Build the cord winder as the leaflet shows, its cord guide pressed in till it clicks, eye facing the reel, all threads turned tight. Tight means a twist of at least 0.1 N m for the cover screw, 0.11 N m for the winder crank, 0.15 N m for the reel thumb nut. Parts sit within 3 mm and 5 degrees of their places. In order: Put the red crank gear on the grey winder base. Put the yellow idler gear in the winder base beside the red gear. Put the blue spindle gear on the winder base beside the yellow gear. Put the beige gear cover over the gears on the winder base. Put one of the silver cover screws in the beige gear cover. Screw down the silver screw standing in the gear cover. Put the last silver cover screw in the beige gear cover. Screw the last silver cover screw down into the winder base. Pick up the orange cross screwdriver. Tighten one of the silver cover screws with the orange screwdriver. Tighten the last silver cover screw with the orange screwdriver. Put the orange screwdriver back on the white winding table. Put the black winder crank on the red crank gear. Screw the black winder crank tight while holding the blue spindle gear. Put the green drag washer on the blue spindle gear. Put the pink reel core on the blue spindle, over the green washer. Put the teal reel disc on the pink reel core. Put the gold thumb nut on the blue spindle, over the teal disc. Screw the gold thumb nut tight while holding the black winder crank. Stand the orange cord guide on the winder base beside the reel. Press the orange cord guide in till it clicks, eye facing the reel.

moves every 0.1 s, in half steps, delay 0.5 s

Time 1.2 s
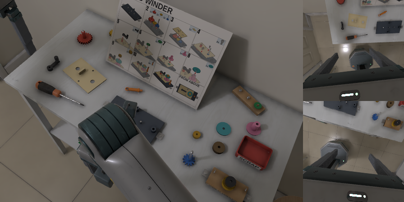C557 R496657295500600500589500454128e540611228 L418636384500600500589500455128e331586392

B544452487
B541455488
B538459489
B533464490
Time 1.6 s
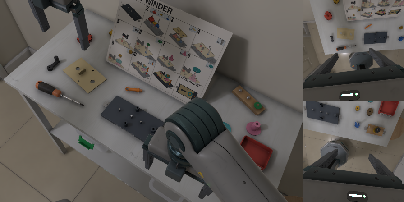C557 R527657297500600500587500451128e568611228 L454636390500600500587500451128e367586401

B529469492
B524474493
B518480495
B512487496
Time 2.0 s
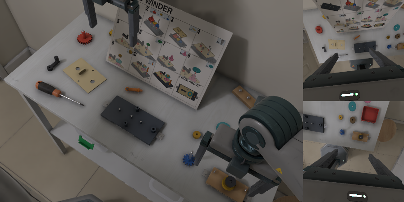C557 R551657298499600500585500448128e593611228 L480636393499600500585500448128e398586408

B507493498
hold
hold
hold
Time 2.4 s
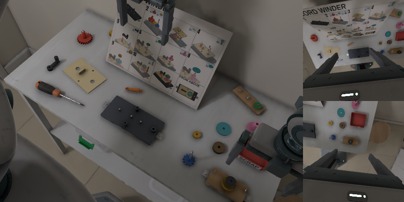C557 R567657299499600500584500446128e608611228 L499636395499600500584500446128e416586412

hold
hold
hold
hold
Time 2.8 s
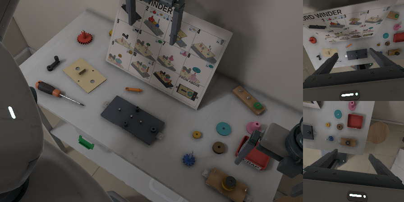C557 R569657299500600500584500446128e610611228 L501636396500600500584500446128e419586413

hold
R479498512500500500460 L477500516500500500460
R460502530500502500460 L458502537500498500460e457498505
R429510555500504500460 L427508566500496500460e419506510
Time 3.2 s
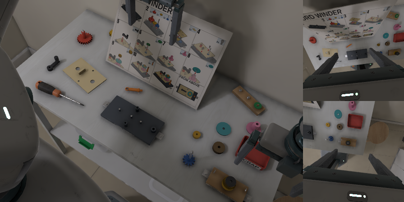C557 R570657299500600500584500446128e610611227 L501636395500600500584500446128e420586413

R404520575500506500460 L401516592500494500460e395512510
R387534589500508500460 L382526607500494500464e379524509
R380550594500508500487e485520681 L375534614500492500500
R384570589500508500500e474518672 L374542613500492500500
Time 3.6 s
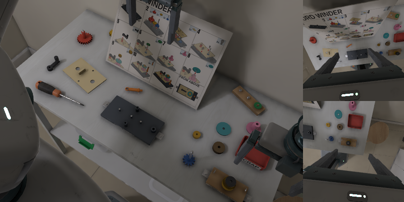C557 R567657301499600500584500445088e611611231 L498637398499600500584500446088e417587413

R393588580502508499500 L374550613500492500500
R411606568 L376556612502492499500
R429618552503506500500 L377564611502492499500
R453608533 L383572609503492500500
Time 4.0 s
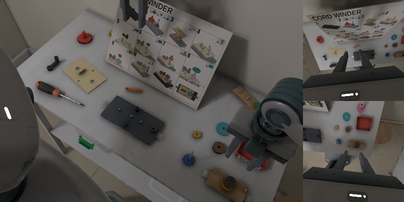C557 R552662313500600499582500443044e611614255 L483640413500600500586500449044e400589414

R473588517 L385580605501492502500
R489556505 L390590601501492502500
L394598596501492502500
L401612589503492500500
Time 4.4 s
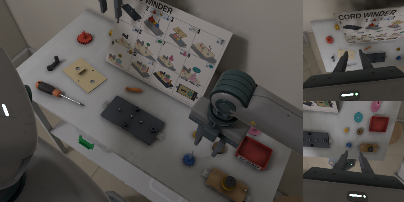C557 R536680325501600499579499439044e606621277 L461650433501600499588499453044e381596413

L410624580503492500500e466548490
L425636567503492500500e477548492
L440638554
L461622535
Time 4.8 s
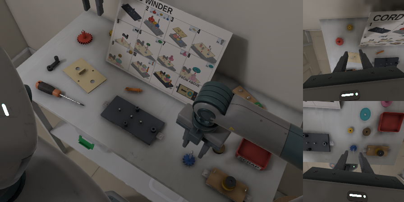C557 R534689327500600500579500439044e603630280 L444665449500600499590499457044e370604411

L475598520
L489560508502498499500
hold
hold
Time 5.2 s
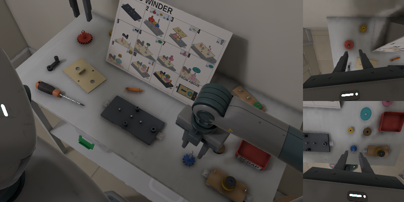C557 R534689327500600500579500439044e603630279 L434683459500600499592499460044e365611409

hold
hold
hold
hold
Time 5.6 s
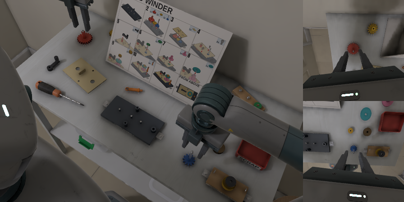C557 R534689327500600500579500439044e603630279 L431696462500600500592499461044e364616409

L500496497
R500498497
L502494496
hold
L500496497
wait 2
L500514497
L499530496
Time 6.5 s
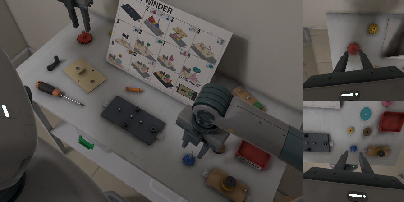C557 R534689327500600500579500439044e603630279 L431696462501600500592499461044e364616409

L499548496
L500556497
L500550497
L500540497
L500522497
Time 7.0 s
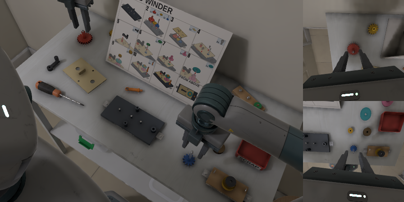C557 R534689327500600500579500439044e603630279 L431698462501600500592499461044e364617409

R499498496
hold
L499500498501500502460
L499498498501500502460
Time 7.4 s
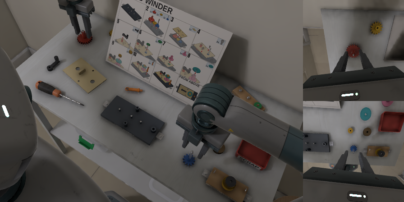C557 R534689327500600500579500439044e603630279 L431706462501600500592499461044e365621409

L500498497500500500460
L500496497500500500485
hold
hold
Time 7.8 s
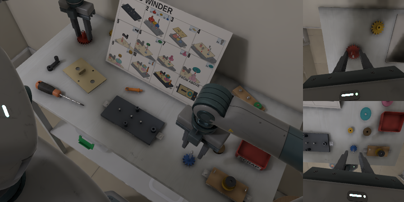C557 R534689327500600500579500439044e603630279 L431708462501600500592500461044e366621409

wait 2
L503478493
L507458485
L521440453
L537434418
L553440387
L562450369e498478501
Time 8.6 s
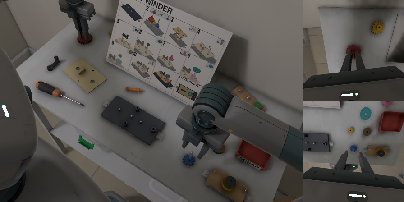C557 R534689327500600500579500439044e603630279 L431708461500600500592500461015e366621409

L567462358
L569470354
L568476350
L568480350
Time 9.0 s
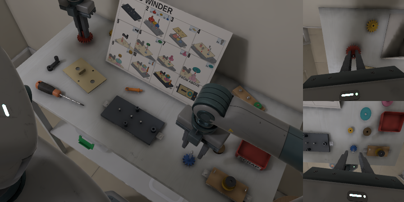C557 R534689327500600500579500439044e603630279 L434699454500600501592500461015e363618408

L569484351
L571488350
L571494350e575508523
L570496349e592508523
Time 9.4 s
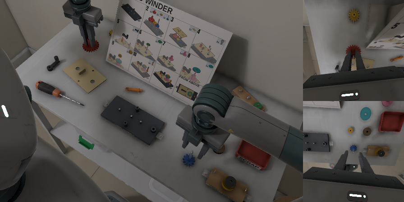C557 R534689327500600500579500439044e603630279 L445694433500600501592500461015e364616409

L568500350
L568504352
L565512356
L562520366
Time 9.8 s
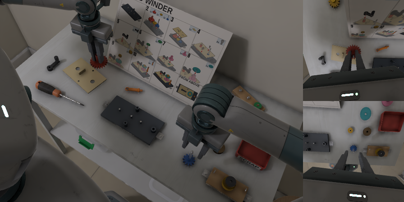C557 R534689327500600500579500439044e603630279 L456691410500600501592500461015e372617411

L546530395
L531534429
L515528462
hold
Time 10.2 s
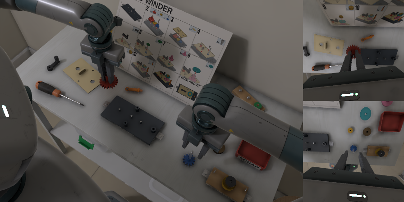C557 R534689327500600500579500439044e603630279 L468692385500600501592500461015e389619415

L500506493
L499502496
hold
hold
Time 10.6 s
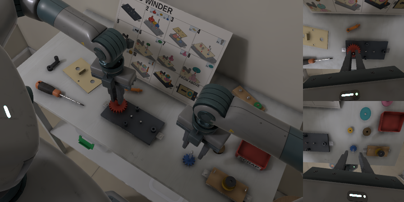C557 R534689327500600500579500439044e603630279 L474696372500600500592500461014e402625415

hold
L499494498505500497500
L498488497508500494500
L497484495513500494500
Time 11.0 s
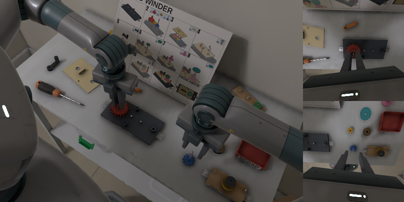C557 R534689327500600500579500439044e603630279 L475698371500600500592500461014e403626415

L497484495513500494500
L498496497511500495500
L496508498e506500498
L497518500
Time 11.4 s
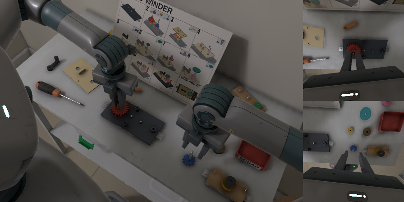C557 R534689327500600500579500439044e603630279 L475697371501600502592500461014e403625415

L499522498
L500524497
L500522497
L500516497
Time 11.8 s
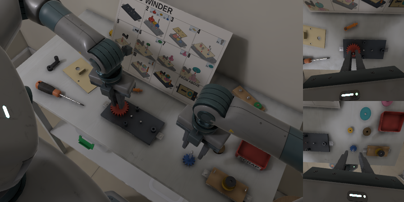C557 R534689327500600500579500439044e603630279 L474697370504600508592499461014e404625415

hold
hold
hold
L498492497
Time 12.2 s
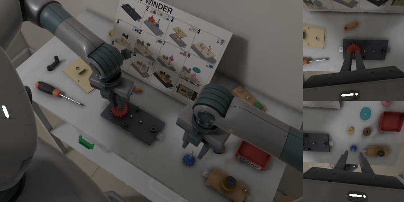C557 R534689327500600500579500439044e603630279 L474700370504600509592500461014e404627415

L498478497
L499466496
L499458496
L499468496
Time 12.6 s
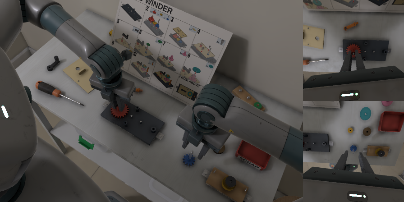C557 R534689327500600500579500439044e603630279 L474701370504600509592500461014e404627415

hold
hold
L498496501
hold
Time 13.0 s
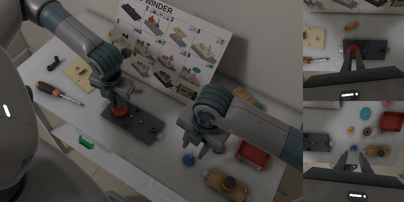C557 R534689327500600500579500439044e603630279 L474696370504600508592499461014e404625415

hold
hold
hold
hold
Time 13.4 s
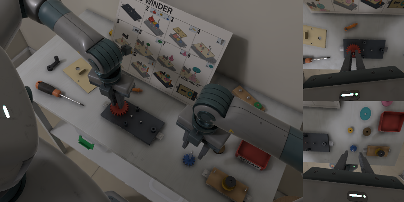C557 R534689327500600500579500439044e603630279 L474695370504600508592499461014e404623415

L497500500
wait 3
L497508500
L498516501
L498524501
L498524501
L499526498
L499524498
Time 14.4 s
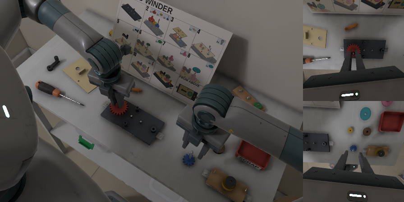C557 R534689327500600500579500439044e603630279 L474695370504600508592499461014e404623415

L499518498
hold
hold
hold
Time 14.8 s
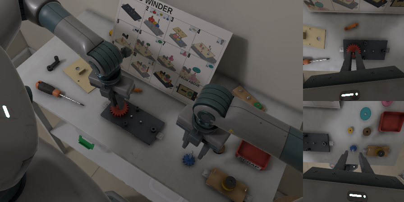C557 R534689327500600500579500439044e603630279 L474700371504600508592499461014e403626415

L497492500
L497478500
L497464500
L497458500
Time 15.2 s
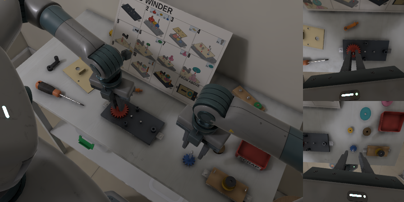C557 R534689327500600500579500439044e603630279 L474701371504600508592499461014e403627415

L499468498501500502500
L499482498
hold
L499496498
hold
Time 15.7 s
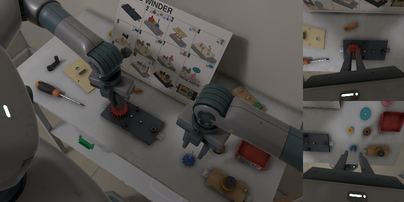C557 R534689327500600500579500439044e603630279 L474696371504600508592499461014e403625415

hold
hold
L502506499
L502516499
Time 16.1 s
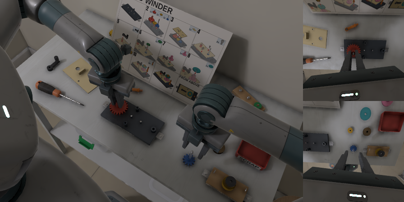C557 R534689327500600500579500439044e603630279 L474695371504600508592500461014e404624415

L502522499
L500524497
L499524498
L499526498
hold
L499510498
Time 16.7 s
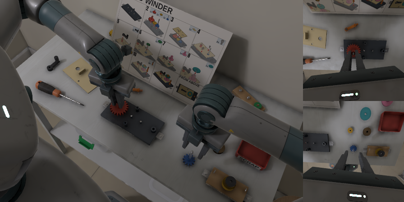C557 R534689327500600500579500439044e603630279 L474697371504600508592500461014e404625415

hold
hold
L499502498500500500515
hold
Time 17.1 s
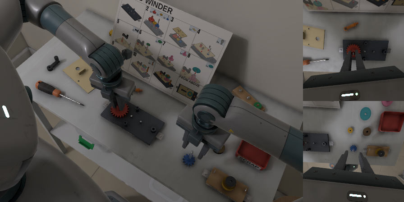C557 R534689327500600500579500439044e603630279 L474701371504600508592500461014e404628415

hold
hold
hold
hold
L499496498
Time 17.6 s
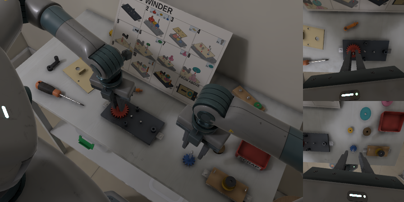C557 R534689327500600500579500439044e603630279 L474701371504600508592500461029e404628415

L499476498
L497454502498496501515
L488436525494470502500e477452506
L475434552488438504500
L451446580480406502500
L430462598476384500500
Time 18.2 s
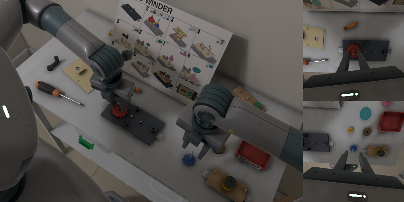C557 R534689327500600500579500439044e603630279 L474701371504600508592500461029e404628415

L409480608472372495500
L399492610473366492500e314494457
L397502614474366487500e313492443
L404508621479368483500
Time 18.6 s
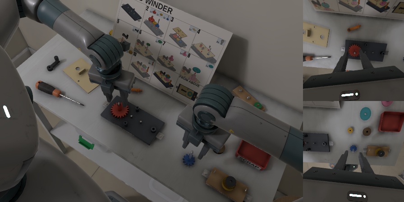C557 R534689327500600500579500439044e603630279 L471691377501600504599500486044e397621415

L420514634482376481500
L441520646486386480500
L468522659492402481500
L492524667496416483500
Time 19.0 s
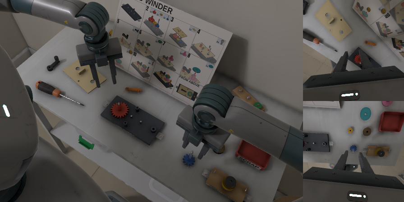C557 R534689327500600500579500439044e603630279 L457689394507599490584500554044e368620410

L517524667498432487500
L534524664500444490500e553518526
L551524660501454492500e578516538
L561524657503464493500e596518543
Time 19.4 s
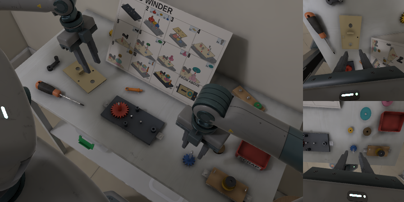C557 R534689327500600500579500439044e603630279 L446692416524597491535501594044e349620401

L568522650504474495500e611524544
L570522639505482497500
L563520610
L550520578
